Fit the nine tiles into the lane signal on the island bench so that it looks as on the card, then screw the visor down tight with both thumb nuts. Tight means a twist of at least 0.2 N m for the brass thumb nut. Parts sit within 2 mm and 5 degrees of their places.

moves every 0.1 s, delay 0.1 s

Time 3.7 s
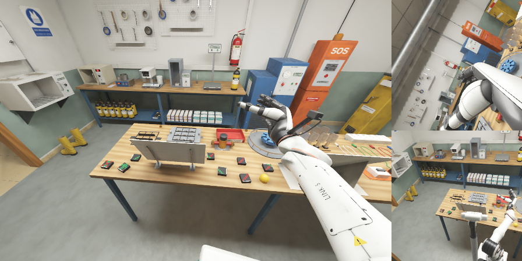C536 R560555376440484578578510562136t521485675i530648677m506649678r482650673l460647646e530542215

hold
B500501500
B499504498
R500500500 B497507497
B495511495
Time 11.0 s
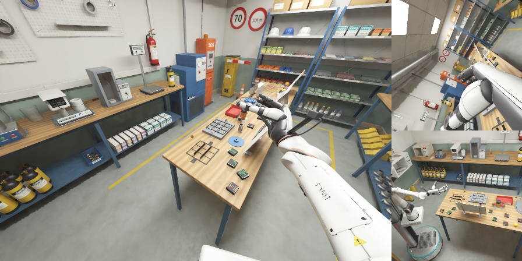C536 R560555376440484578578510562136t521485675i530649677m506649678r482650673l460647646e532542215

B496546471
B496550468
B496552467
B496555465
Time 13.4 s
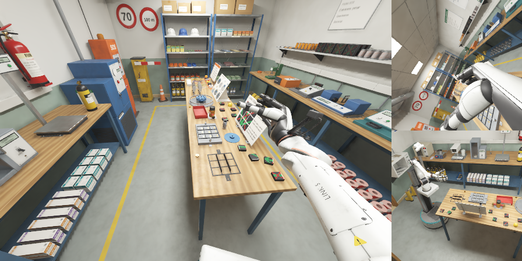C536 R560555376440484578578510562136t521485675i530649677m506649678r482650673l460647646e534542215

B495573454
B495571455
B495568457
B495569456
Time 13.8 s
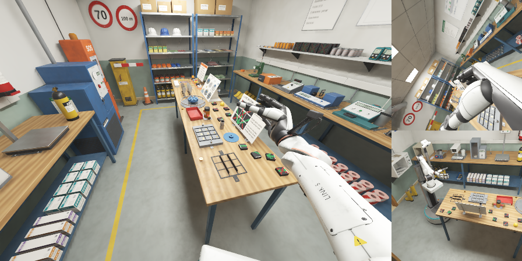C536 R560555376440484578578510562136t521485675i530649677m506649678r482650673l460647646e534542215

B495566458
B495565459
B496562461
B496559462
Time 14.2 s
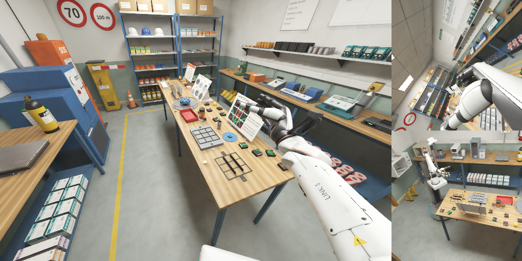C536 R560555376440484578578510562136t521485675i530649677m506649678r482650673l460647646e534542215

B496558463
B495554466
B495552467
B496549468
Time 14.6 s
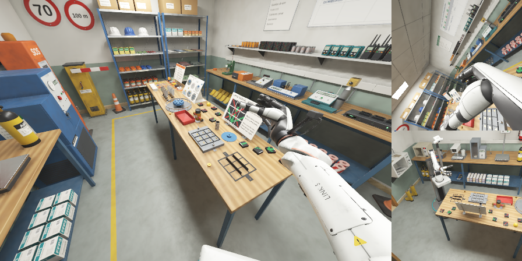C536 R560555376440484578578510562136t521485675i530649677m506649678r482650673l460647646e533542215

B496547470
B496544472
B497541474
B497537477
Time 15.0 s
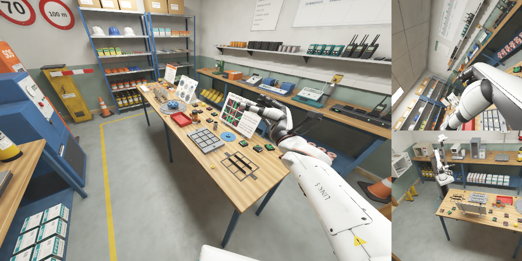C536 R560555376440484578578510562136t521485675i530649677m506649678r482650673l460647646e533542215

B497534478
B497530481
B497527483
B498523485
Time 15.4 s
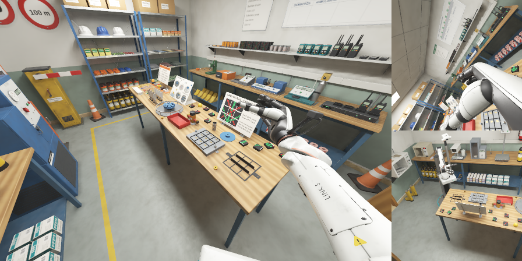C536 R560555376440484578578510562136t521485675i530649677m506649678r482650673l460647646e532542215

B498520487
B498516490
B499512492
B499508495
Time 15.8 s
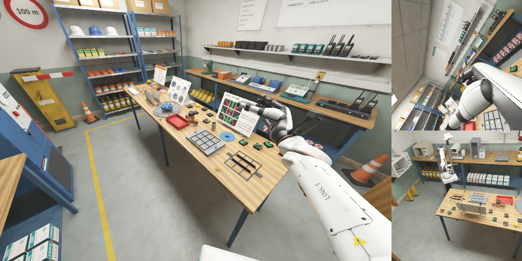C536 R560555376440484578578510562136t521485675i530649677m506649678r482650673l460647646e531542215

B499504497
B500503498
B503506496
B505512491
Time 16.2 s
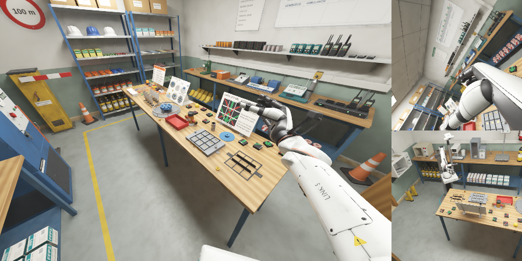C536 R560555376440484578578510562136t521485675i530649677m506649678r482650673l460647646e530542215

B507520485
B510527480
B513533475
B515538471
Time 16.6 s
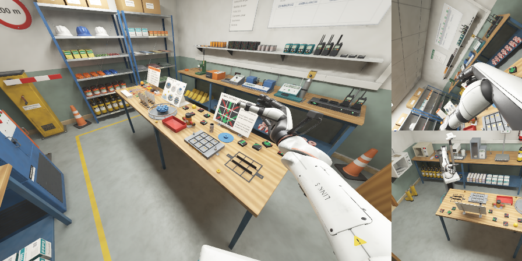C536 R560555376440484578578510562136t521485675i530649677m506649678r482650673l460647646e532542214

B518545466
B520550462
B522554458
B523557456
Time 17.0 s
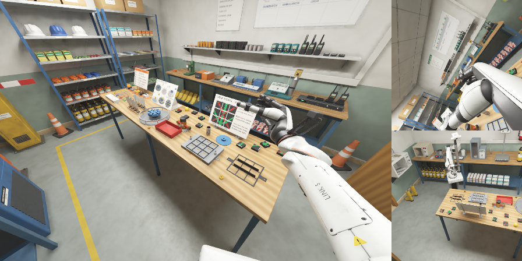C536 R560555376440484578578510562136t521485675i530649677m506649678r482650673l460647646e533542213

B525560454
B526562452
B527565450
B527565450
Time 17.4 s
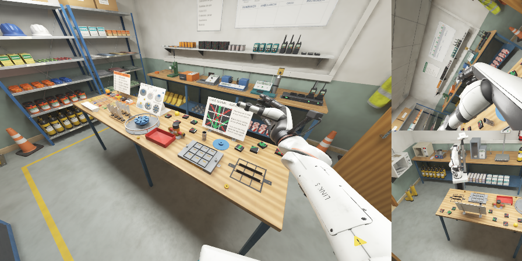C536 R560555376440484578578510562136t521485675i530649677m506649678r482650673l460647646e533542213

B527567448
B526564450
B527564450
B526563452
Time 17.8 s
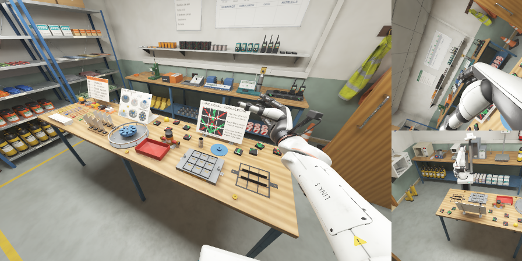C536 R560555376440484578578510562136t521485675i530649677m506649678r482650673l460647646e534542213

B524560454
B523556456
B522552460
B519548463
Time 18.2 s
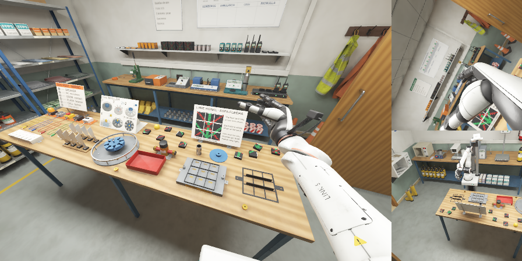C536 R560555376440484578578510562136t521485675i530649677m506649678r482650673l460647646e533542213

B516542468
B514536473
B512530477
B509523482
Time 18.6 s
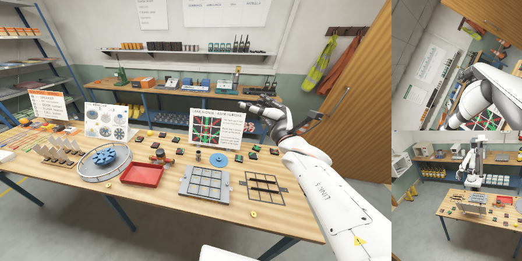C536 R561555376440484578578510562136t521485675i530649677m506649678r482650673l460647646e532542214

B506517487
B504510492
hold
hold
